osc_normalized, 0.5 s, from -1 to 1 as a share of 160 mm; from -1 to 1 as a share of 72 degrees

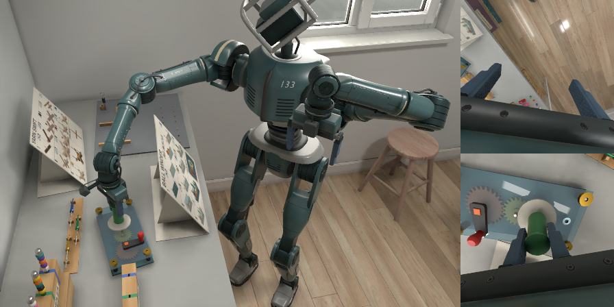R 586 -297 887, 0 0 -100, -15 -99 0, 32. L 358 260 1249, 0 0 -100, -4 100 0, 110. Base. Camera 1192 560 1932, -65 -43 -63, -56 83 2

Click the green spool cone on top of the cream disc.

[-0.003, 0.000, -0.053, 0.000, 0.000, 0.000, 1.00, 0.000, 0.000, 0.000, 0.000, 0.000, 0.000, -1.00, 0.000, 0.000, 0.000]
